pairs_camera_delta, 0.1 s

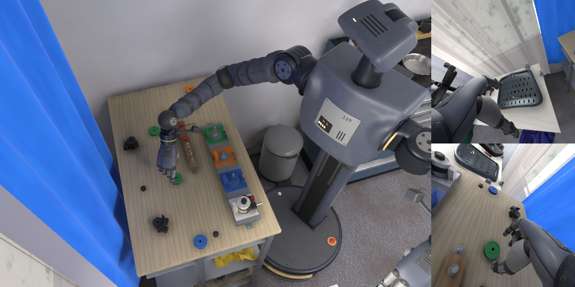R -162 112 1312, 1 58 82, -5 82 -57, 44, tips 15 6 124, 15 87 125, 6 43 74, -10 40 66, -22 40 59. L 406 304 763, 0 57 82, 75 -54 38, 96, tips 15 12 123, 21 -106 124, 4 -106 125, -13 -107 122, -28 -104 102. Base. Camera 1199, 0 -57 -82

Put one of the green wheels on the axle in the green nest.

R: position x=+0 y=+0 z=+0 rotation rx=+0.1 ry=-0.2 rz=+0.2 grip=+1 thumb thumb_x=+0 thumb_y=-1 thumb_z=+0 index index_x=+0 index_y=+0 index_z=+0 middle middle_x=+0 middle_y=+0 middle_z=+0 ring ring_x=+0 ring_y=+0 ring_z=+0 little little_x=+0 little_y=+0 little_z=+0 | L: position x=+0 y=+0 z=+0 | base forward=+0 left=+0 turn_left=+0.0
